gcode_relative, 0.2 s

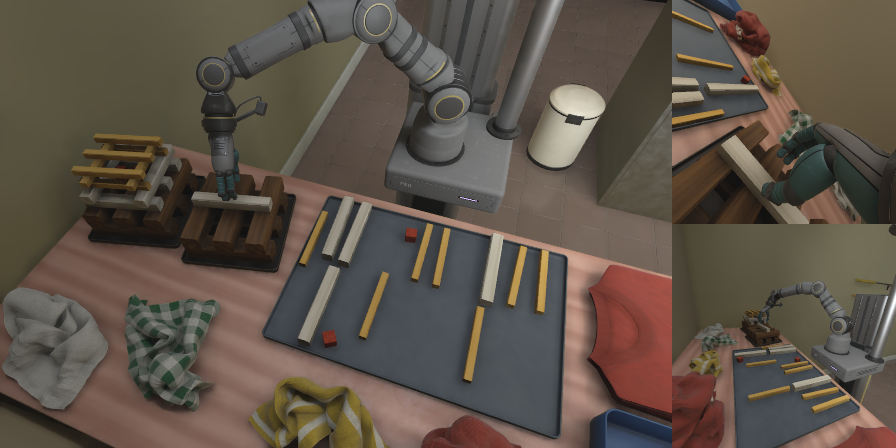R 432 -358 152, 0 0 -100, 96 29 0, 35, tips 12 15 105, 17 63 105, 4 63 105. Base. Camera 904 56 790, -56 -23 -80, -34 94 -3

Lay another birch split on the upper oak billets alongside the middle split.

G91 G1 X-5.7 Y27.5 Z4.5 A-0.2 B-0.1 C7.9 S34.2
